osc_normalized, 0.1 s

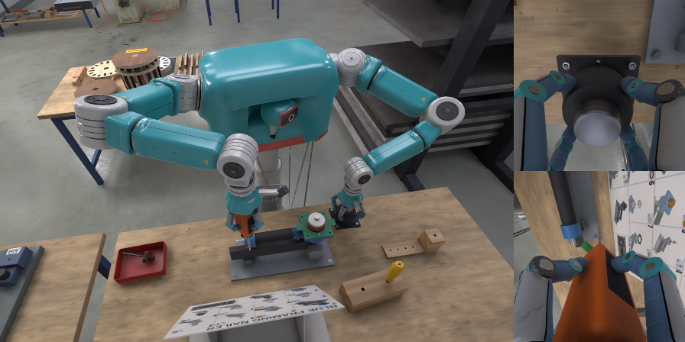R 443 -167 386, 0 -1 -100, 52 -86 1, 35, tips 0 -24 122, 24 0 122, 0 25 122, -24 0 122. L 323 209 110, 0 1 -100, 62 -79 -1, 64, tips 0 37 123, 39 0 123, 0 -41 123, -38 0 123. Base. Camera 822 -202 962, -67 13 -73, 23 97 -5

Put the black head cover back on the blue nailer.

[0.000, 0.000, 0.000, 0.000, 0.000, 0.000, 0.68, 0.000, 0.000, 0.000, 0.000, 0.000, 0.000, 0.000, 0.000, 0.000, 0.000, 0.000, 0.000, 0.000, -0.002, 0.146, 0.000, 0.000, 0.000, 0.21, 0.000, 0.000, 0.000, 0.000, 0.000, 0.000, 0.000, 0.000, 0.000, 0.000, 0.000, 0.000, 0.000, 0.000, 0.000]
